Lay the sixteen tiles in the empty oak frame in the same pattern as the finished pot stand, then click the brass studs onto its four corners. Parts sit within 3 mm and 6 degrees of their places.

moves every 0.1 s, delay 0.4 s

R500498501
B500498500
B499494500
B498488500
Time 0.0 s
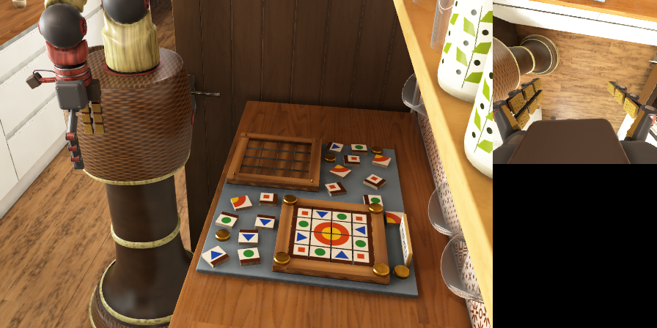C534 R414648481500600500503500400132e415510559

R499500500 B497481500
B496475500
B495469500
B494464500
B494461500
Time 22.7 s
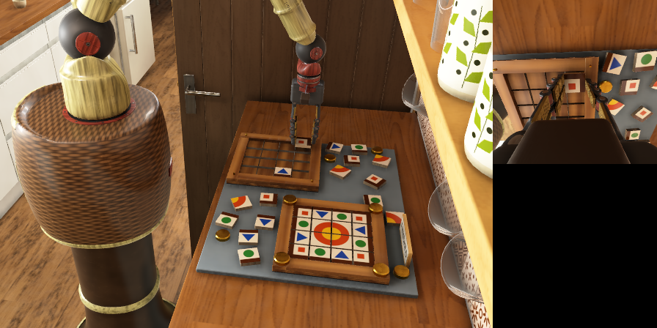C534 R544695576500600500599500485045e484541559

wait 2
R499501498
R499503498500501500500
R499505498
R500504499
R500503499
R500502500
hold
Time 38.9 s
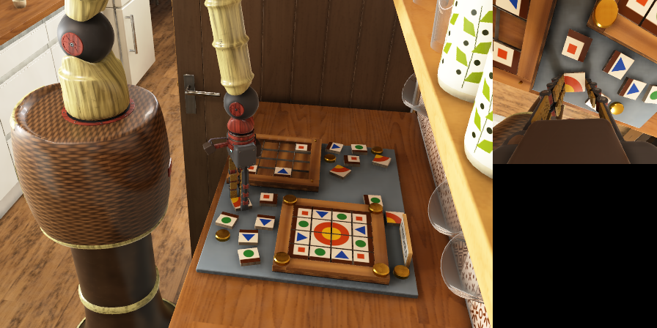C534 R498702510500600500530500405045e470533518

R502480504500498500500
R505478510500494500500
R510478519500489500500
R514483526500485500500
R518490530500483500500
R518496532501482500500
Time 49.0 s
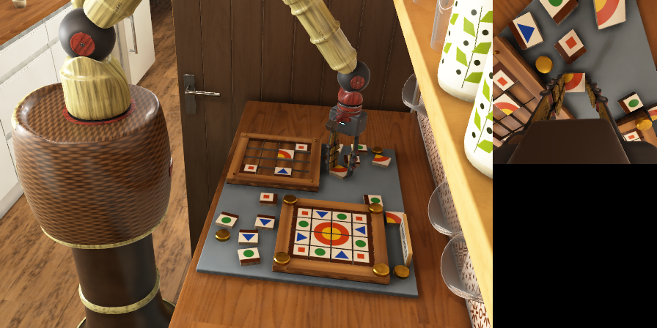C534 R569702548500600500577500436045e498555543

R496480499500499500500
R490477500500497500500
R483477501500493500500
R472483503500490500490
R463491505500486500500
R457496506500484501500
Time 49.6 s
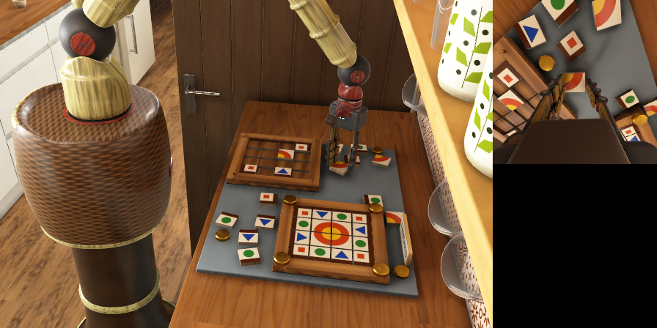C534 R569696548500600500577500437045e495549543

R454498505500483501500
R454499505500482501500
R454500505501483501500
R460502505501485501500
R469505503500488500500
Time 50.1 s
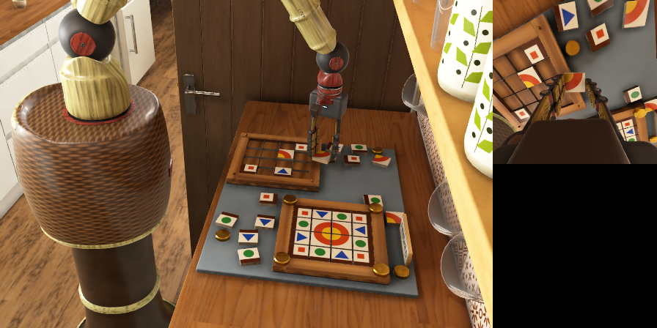C534 R548690551500600499591499459045e484538544

R479506502500492500500
R489505501500496501500
R495503500
R498501499
hold
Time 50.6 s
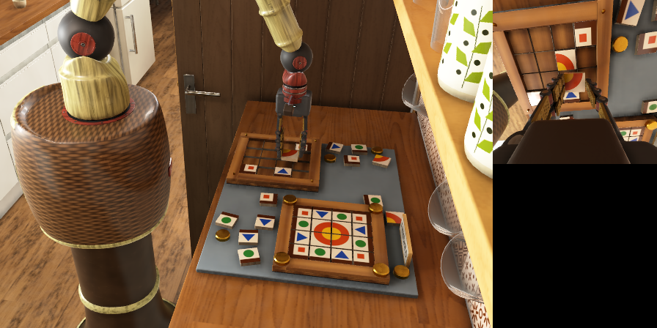C534 R530693553500600500598500483045e478533546

hold
hold
R499499499
hold
hold
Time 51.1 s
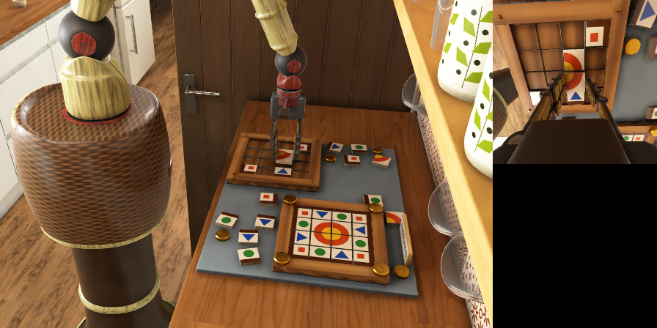C534 R529694554499600500599501485045e478534546

hold
hold
hold
hold
R499501499500499499500
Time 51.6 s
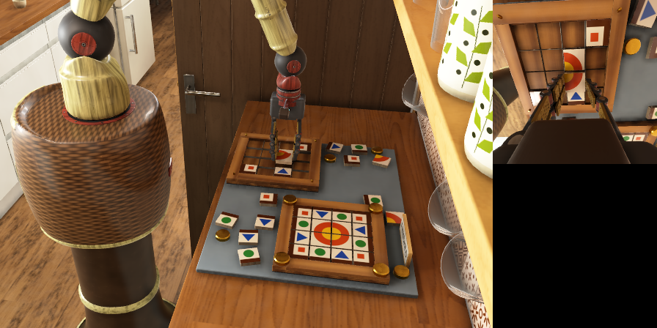C534 R529695554499600500599500485045e478534546

R499504498
R499505498
R500504499
R499503499
R499502499
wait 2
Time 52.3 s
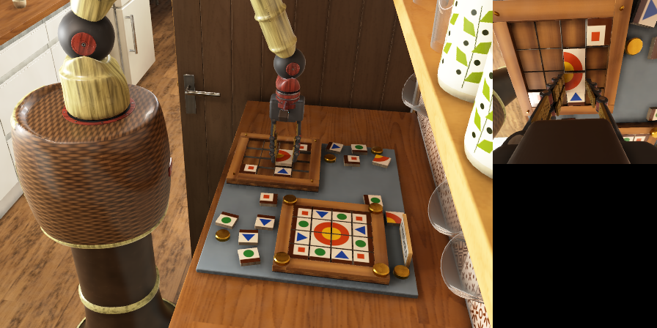C534 R529697554500600500599500486045e479536547

hold
R499498499500500500510
R499498499500500500507
hold
hold
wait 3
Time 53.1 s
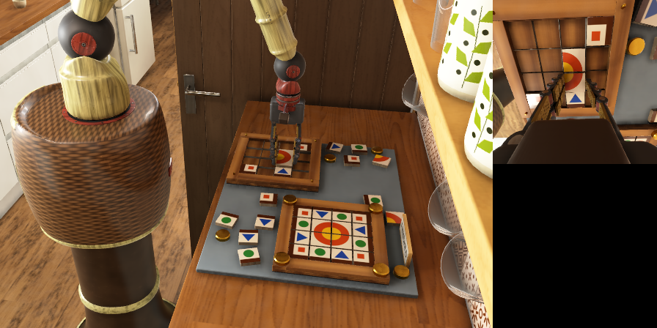C534 R529698554500600499599500485045e480536547

hold
R499497499
R499494499
R498490498
R498487496
R496487490
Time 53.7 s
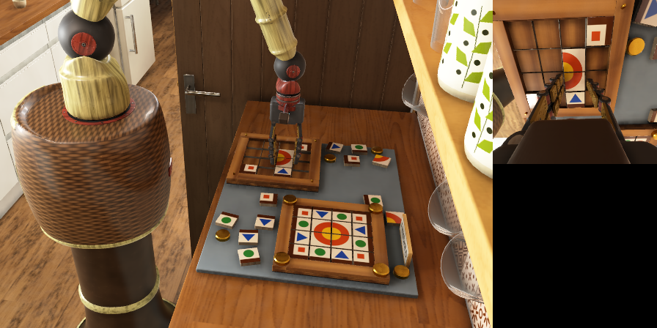C534 R529698554500600499599500486052e480536547

R493489482501499500500
R489493471
R486496460500499500500
R484498453500498500500
R482499451
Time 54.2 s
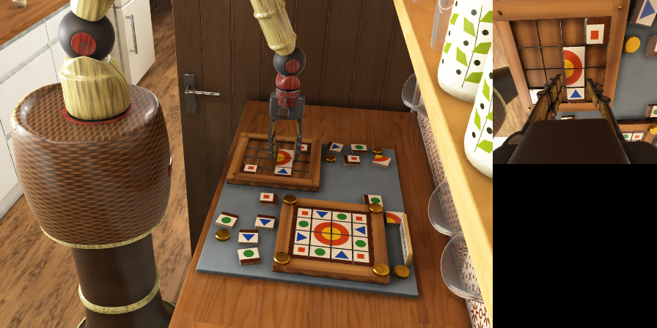C534 R528693551500600500599500486052e476532544

R482499450499498500500
R481499449499498500500
R481498449499498500500
R482498449499498501500
R482499449499498501500
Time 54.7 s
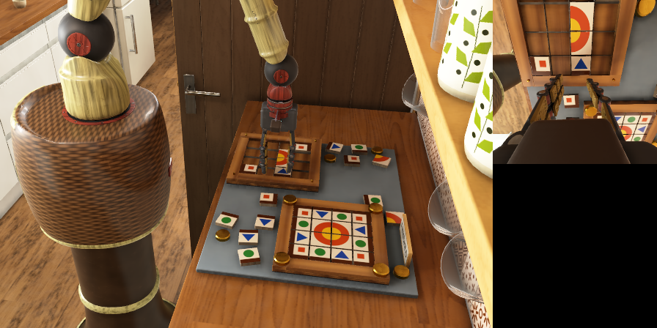C534 R520692528500600501599500489052e472529529

R482499449499498500500
R482500451499498500500
R483501453499498500500
R485504459499498500500
R488506467
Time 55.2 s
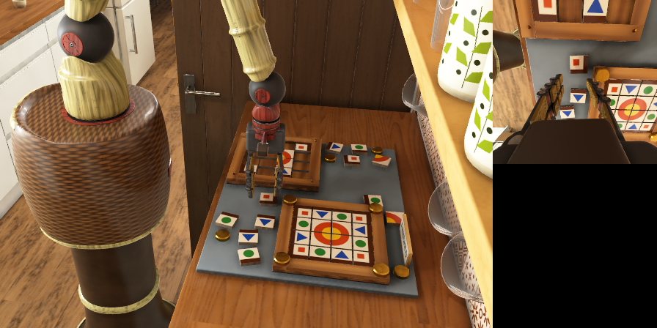C534 R511692501500600501600500493052e467528513

R491507478499499501500
R495505489
R498503497
R499501500
R499500501
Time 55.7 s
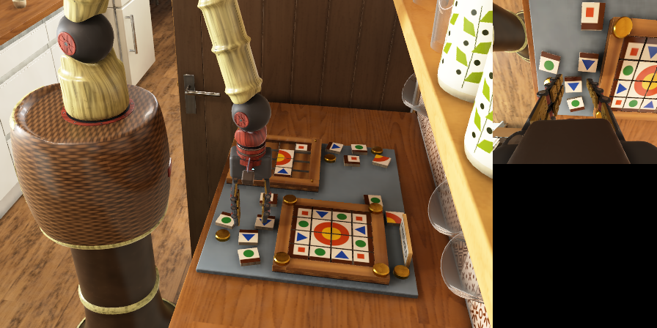C534 R503694479501600501600499496052e465531500

hold
hold
hold
hold
R499498503
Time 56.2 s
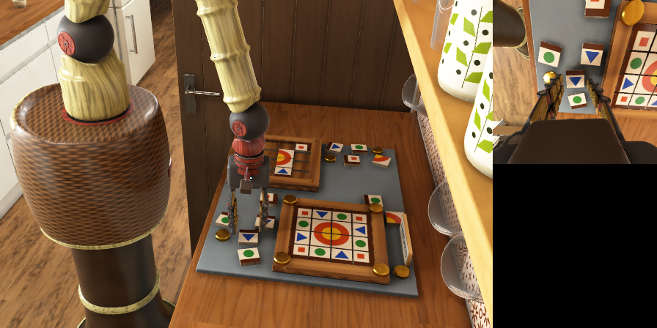C534 R503696477500600500600500496052e465532499

hold
hold
R499499501
hold
hold
hold
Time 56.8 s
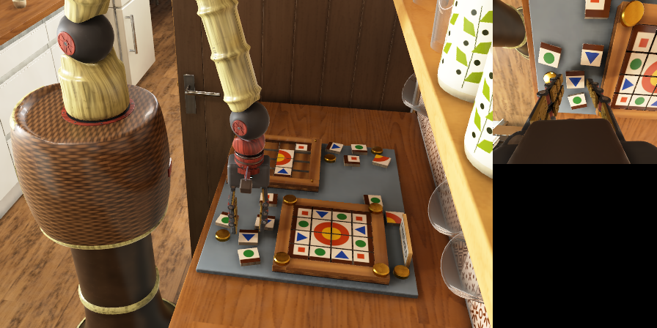C534 R503696478500600500600500496052e465532500

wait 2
R499502500
R500506500
R500509500
R499510500
R498508500
R499505501
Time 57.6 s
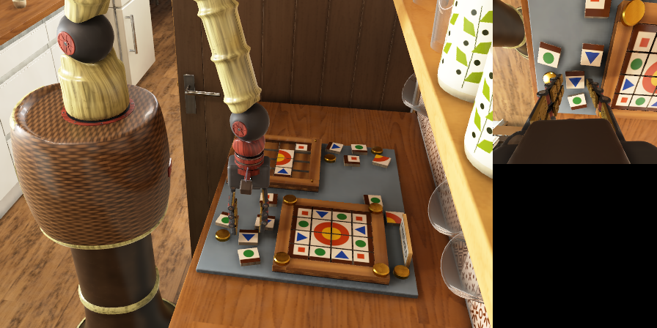C534 R503698477500600500600500496052e466534499

hold
hold
hold
R499499501499500500485
hold
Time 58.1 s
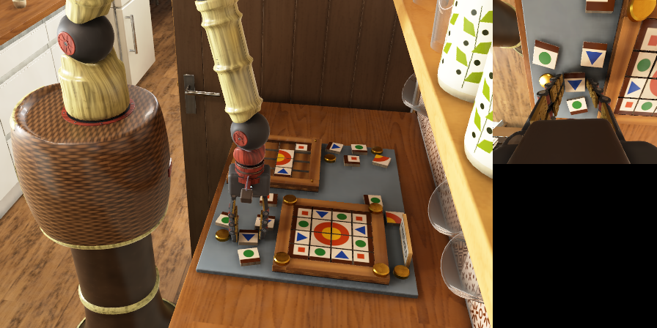C534 R503702477500600500600500496052e469537498

hold
hold
hold
hold
hold
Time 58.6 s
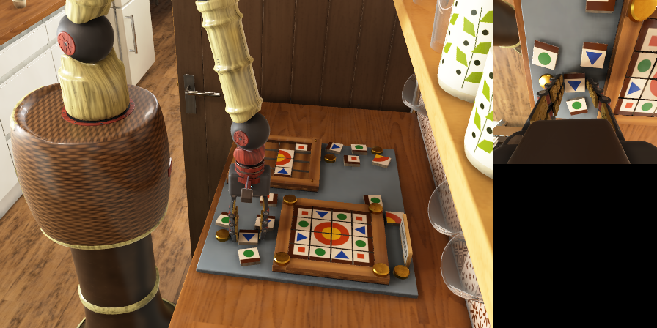C534 R503702477500600500600500496047e469537498

hold
R499495500
R499491500
R500485502
R501480505500502499500
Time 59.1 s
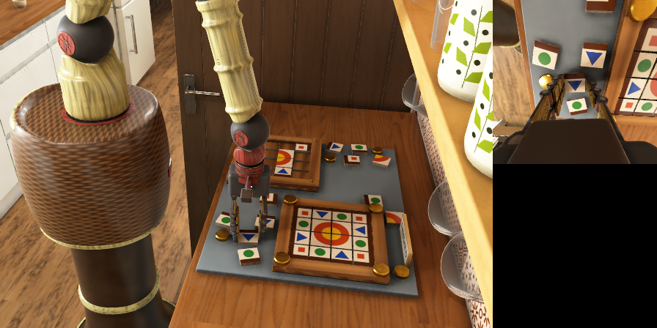C534 R503702477500600500600500496045e469537498

R504477512500506500500
R507478521501511500500
R512483528500514500500
R513491532500517500500
R514496534501518500500
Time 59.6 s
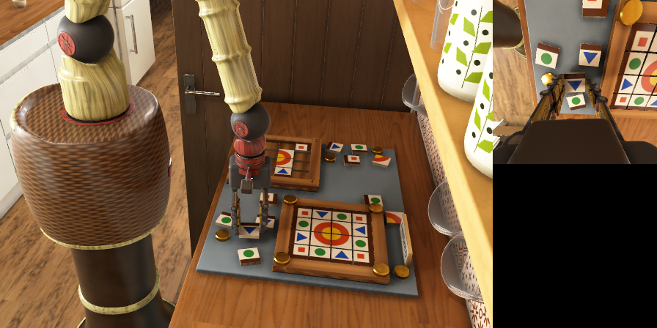C534 R504695479500600500600500492045e465531502

R514498534501519500500
R514498534501519500500
R514499534500519499500
R514499534500519499500
R513499534501518500500
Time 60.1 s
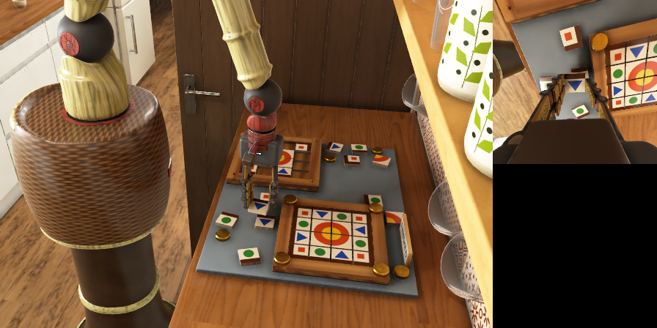C534 R512690496500600499592500462045e468528513

R514498534501518500500
R515498534501519499500
R515499534501519499500
R513499533501519500500
R514499533501519500500
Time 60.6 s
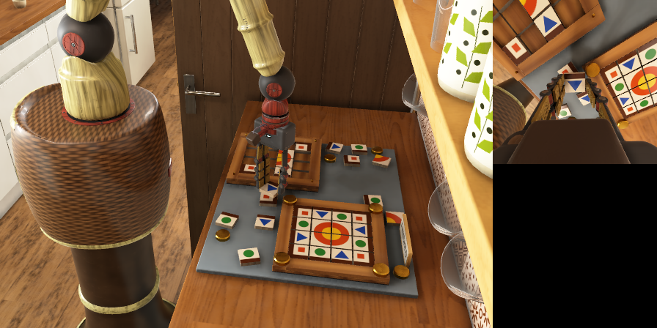C534 R520690514499600499574500432045e472529523

R515498533500518499500
R514498533500518500500
R514498533501519500500
R514499533501519499500
R514499532501519499500
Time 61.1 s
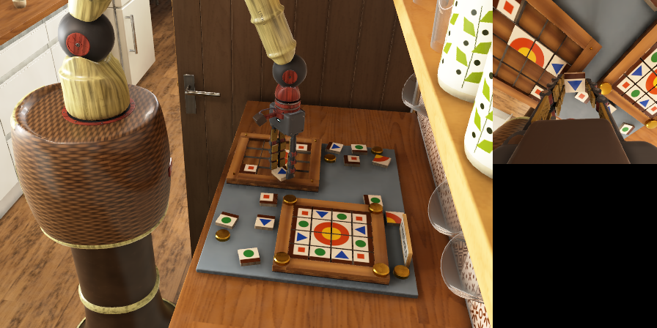C534 R529691534500600499543499410045e476531534

R514499532501518500500
R514500532501518500500
R513503531500518500500
R512505528500517499500
R509505522501513499500
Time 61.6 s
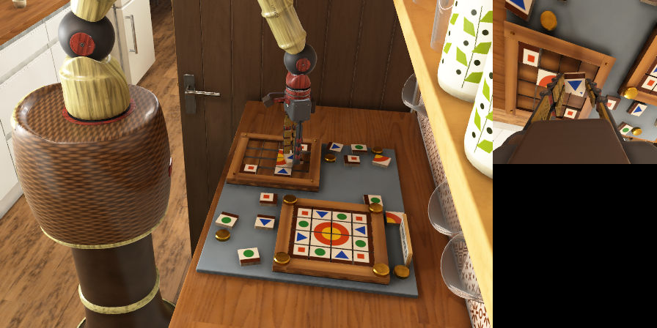C534 R537691553499600500509500400045e479534544

R505504513501508499500
R502502504
R499501500501501500500
R499499499
hold
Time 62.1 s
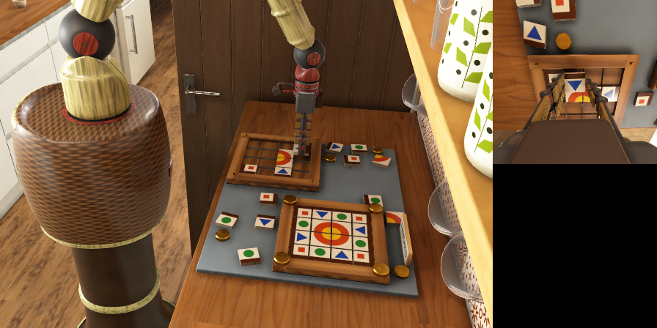C534 R542694565500600499486499401045e483539552

hold
hold
hold
hold
R499498497
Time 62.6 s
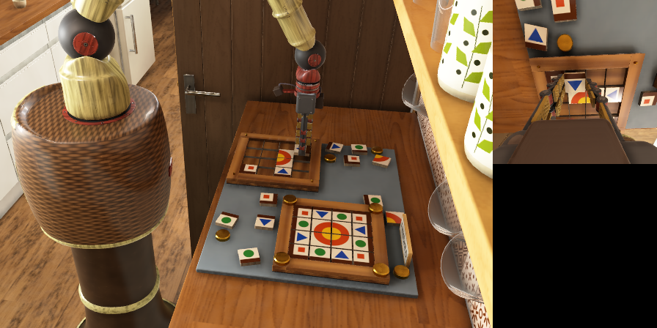C534 R543694565500600500485500401045e484539552

hold
hold
hold
hold
hold
hold
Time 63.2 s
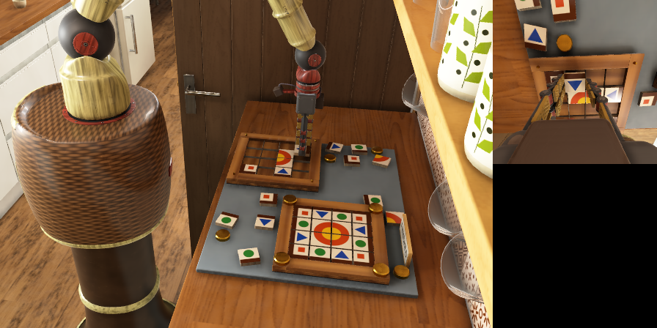C534 R543694564500600500485500401045e484539552

R499501498
R499505497
R499506497
R500504498
R500502499
R500502499
R499501499
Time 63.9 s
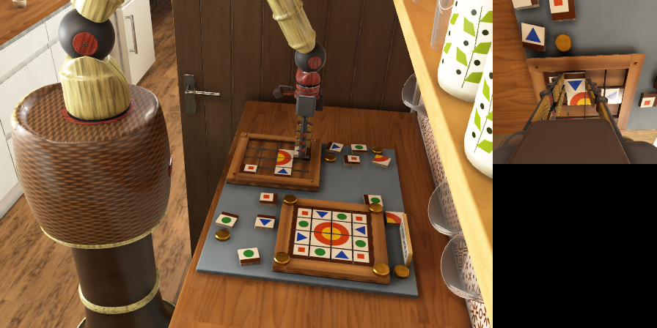C534 R543697564500600500485500401045e485541552

hold
hold
hold
R499498499500500500510
R499498499500500500507
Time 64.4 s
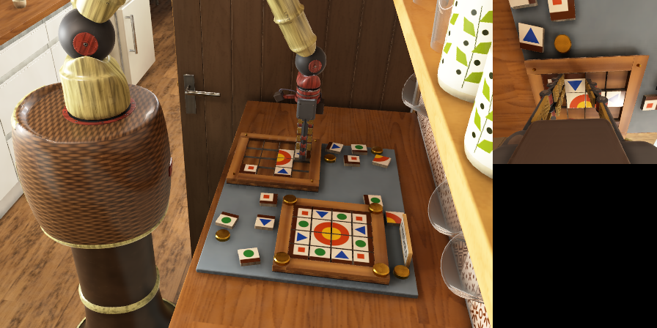C534 R543698564500600500485500401045e486542552

hold
hold
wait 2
R499498499
R499495499
R499491499
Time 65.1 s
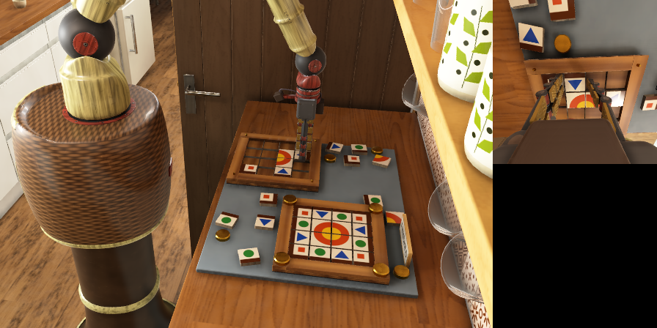C534 R543698564500600500485500401052e486542552

R501487500
R504486501
R513487504
R522491507500499500500
R534495511500498500500
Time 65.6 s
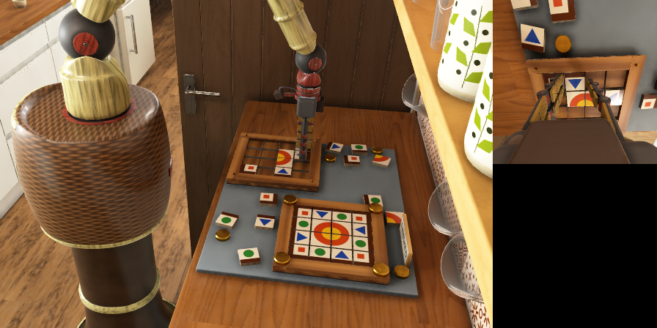C534 R544695564500600500485500401052e484540552

R543498514500497500500
R548499516500497500500
R549499517500498499500
R548500516500498499500
R545501514501498499500
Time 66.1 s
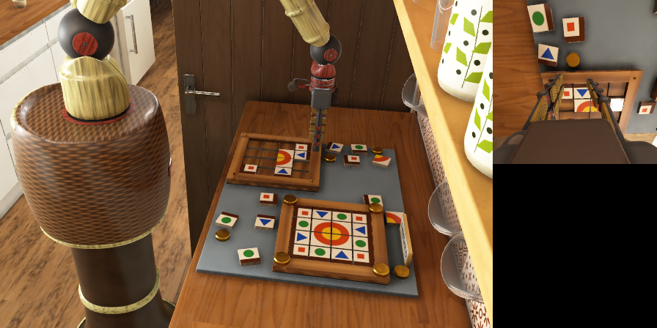C534 R558692569499600500488500401052e490545554

R537504511501498499500
R527505508
R515506505500499499500
R507503502
R501502500
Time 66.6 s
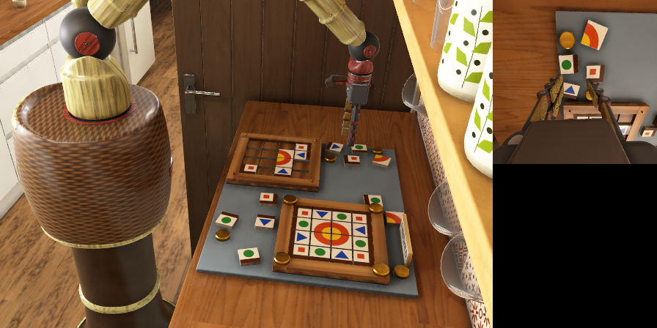C534 R584693578499600500492500400052e501561558

hold
hold
hold
hold
hold
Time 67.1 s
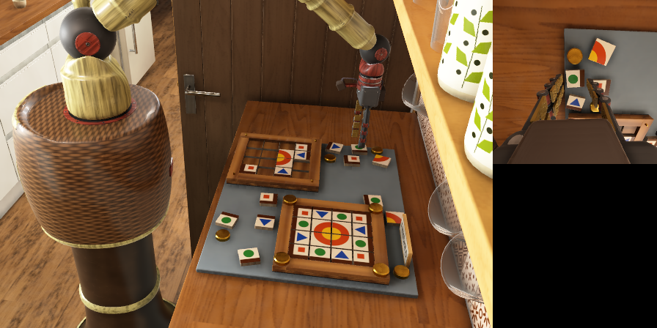C534 R588696579499600500493500400052e504566559

hold
R499502498
R499506498
R499510498
R499510498
R499507498
R499504499
